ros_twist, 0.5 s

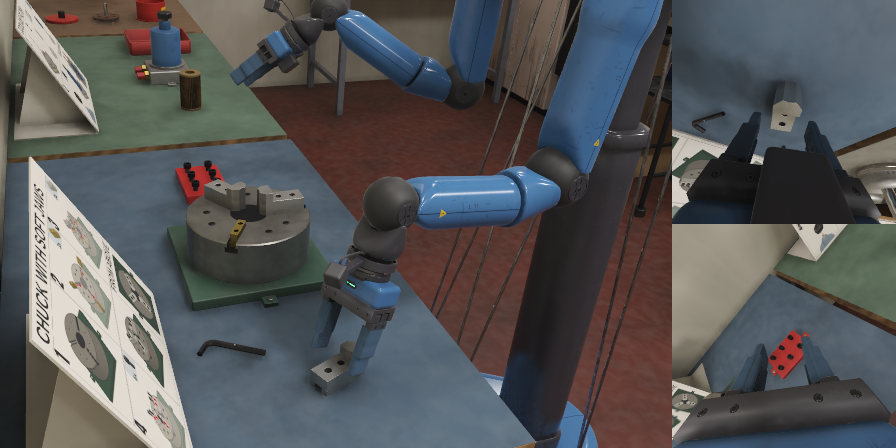R 528 -337 229, 74 -19 -64, -49 -81 -32, 48. L 517 348 50, 31 15 -94, -45 89 0, 64. Base. Camera 783 1073 685, -28 -83 -49, -96 29 6

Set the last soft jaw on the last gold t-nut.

right_twist: {linear: {x: 0.000, y: 0.000, z: 0.000}, angular: {x: 0.00, y: 0.00, z: 0.00}}
right_gripper: {position: 0.048}
left_twist: {linear: {x: 0.008, y: 0.003, z: -0.057}, angular: {x: 0.00, y: 0.00, z: 0.00}}
left_gripper: {position: 0.064}
cmd_vel: {linear: {x: 0.000, y: 0.000}, angular: {z: 0.000}}
